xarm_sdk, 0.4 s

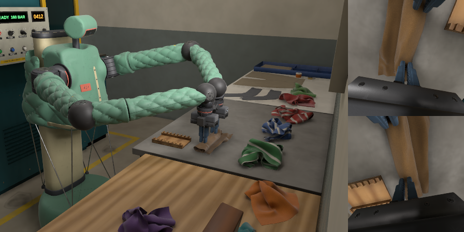R 920 -117 832, 0 0 -100, 100 3 0, 9. L 915 9 833, 0 0 -100, -100 -4 0, 8. Base. Camera 1478 -1346 1393, -47 82 -32, 86 51 2
right.set_servo_cartesian([920.1, -117.0, 832.3, -179.8, -0.2, 92.0])
right.set_gripper_position(66)
left.set_servo_cartesian([915.0, 9.4, 833.0, 179.8, 0.2, -87.8])
left.set_gripper_position(58)
base.move(0.0, 0.0, 0.0)

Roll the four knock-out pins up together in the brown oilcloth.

right.set_servo_cartesian([927.0, -116.2, 831.3, -179.9, -0.2, 92.0])
right.set_gripper_position(72)
left.set_servo_cartesian([922.2, 9.2, 831.2, 179.9, 0.1, -87.8])
left.set_gripper_position(70)
